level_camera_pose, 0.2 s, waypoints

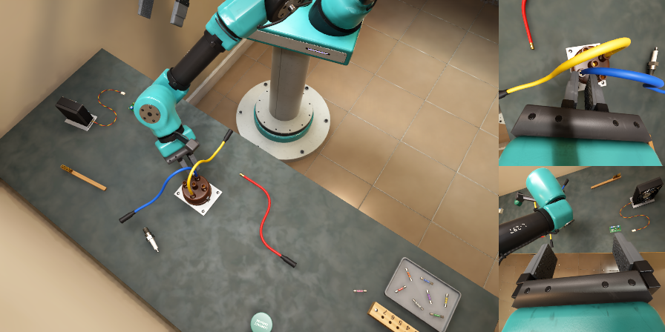R -235 637 691, -29 59 -75, -87 16 46, 94. L -173 844 365, 35 79 -50, -82 0 -58, 14. Camera 938, -2 92 40, 100 2 0
R441659423471559425413516546094 L457711341535579450418500442014

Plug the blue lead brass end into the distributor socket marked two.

L454706345535579450418500442017
